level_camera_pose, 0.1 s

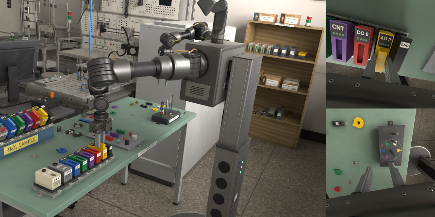R 45 518 2114, 0 100 0, 96 0 -28, 39. L -237 669 1422, 1 100 0, 46 0 89, 21. Base. Camera 761, 3 31 95, 100 -9 0
R511629779500600500596500472039 L441667606501600500546500589021 B500500500

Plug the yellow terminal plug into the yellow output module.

R511630779 L441667606501600500546500589031
